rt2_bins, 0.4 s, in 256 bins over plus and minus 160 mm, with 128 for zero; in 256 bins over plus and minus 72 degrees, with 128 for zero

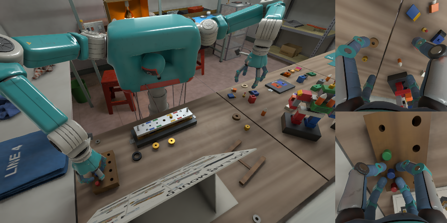R 484 -340 46, 0 0 -100, 77 64 0, 28, tips 0 -21 123, 21 0 123, 0 21 123, -20 0 123. L 310 379 185, -1 0 -100, -96 28 1, 94, tips 0 54 123, 54 0 123, 0 -54 123, -54 0 123. Base. Camera 803 -151 576, -71 19 -68, 29 96 -3

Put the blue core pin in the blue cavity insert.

0 128 127 128 128 128 128 214 128 131 128 124 128 128 128 124 128 132 128 128 128 128 128 128 128 128 65 128 128 128 128 128 128 128 128 128 128 128 128 128 128 128
